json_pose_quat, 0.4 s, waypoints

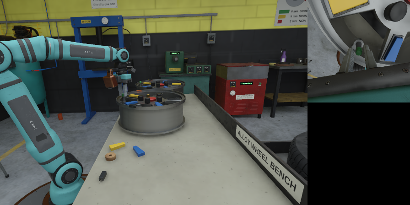R 427 -112 184, 0 0 -100, -6 -100 0, 24. Base. Camera -382 -809 435, 82 49 -28, 51 -86 -3
{"arm": {"position": [0.427, -0.112, 0.184], "rotation": [0.002, 0.999, -0.032, -0.002], "gripper": 0.024}, "base": [0.000, 0.000, 0.000]}

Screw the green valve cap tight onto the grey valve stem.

{"arm": {"rotation": [0.000, 0.977, 0.211, 0.000]}}
